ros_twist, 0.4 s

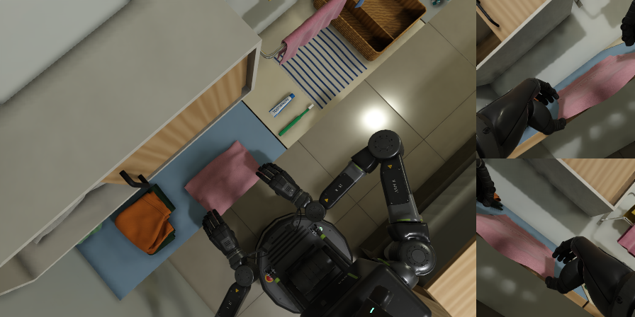R 494 -93 29, 64 9 -76, 75 11 65, 44, tips 14 18 124, 21 76 125, 4 76 125, -13 77 122, -28 79 110. L 499 133 28, 64 -8 -77, -76 10 -64, 44, tips 14 -17 124, 21 -77 125, 4 -77 125, -12 -77 122, -27 -79 110. Base. Camera 508 28 1179, 9 -8 -99, -67 -74 0

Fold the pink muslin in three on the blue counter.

right_twist: {linear: {x: 0.006, y: 0.001, z: -0.051}, angular: {x: 0.00, y: 0.00, z: 0.00}}
right_gripper: {position: 0.042}
right_thumb: {thumb_x: 0.002, thumb_y: 0.003, thumb_z: 0.000}
right_index: {index_x: 0.000, index_y: -0.003, index_z: 0.000}
right_middle: {middle_x: 0.000, middle_y: -0.003, middle_z: 0.000}
right_ring: {ring_x: 0.000, ring_y: -0.003, ring_z: 0.000}
right_little: {little_x: 0.000, little_y: -0.003, little_z: 0.000}
left_twist: {linear: {x: 0.009, y: 0.000, z: -0.051}, angular: {x: 0.00, y: 0.00, z: 0.00}}
left_gripper: {position: 0.042}
left_thumb: {thumb_x: 0.000, thumb_y: -0.003, thumb_z: 0.000}
left_index: {index_x: 0.000, index_y: 0.003, index_z: 0.000}
left_middle: {middle_x: 0.000, middle_y: 0.003, middle_z: 0.000}
left_ring: {ring_x: 0.000, ring_y: 0.003, ring_z: 0.000}
left_little: {little_x: 0.000, little_y: 0.003, little_z: 0.000}
cmd_vel: {linear: {x: 0.000, y: 0.000}, angular: {z: 0.000}}
